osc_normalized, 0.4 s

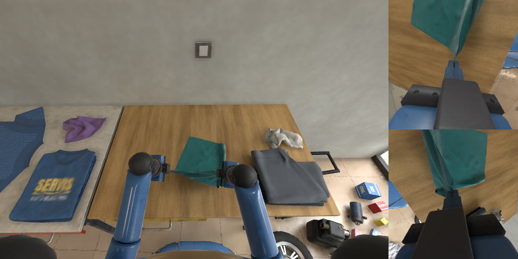R 420 -117 949, 44 15 -89, 90 -14 42, 3. L 431 122 953, 33 -19 -92, -94 1 -34, 3. Base. Head 0 52. Camera 106 0 1652, 62 0 -78, 0 -100 0

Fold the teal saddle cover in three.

[0.343, -0.009, 0.357, 0.115, -0.151, -0.048, 0.87, 0.307, 0.001, 0.348, -0.140, -0.180, 0.135, 0.90, 0.000, 0.000, 0.000, 0.000, 0.000]
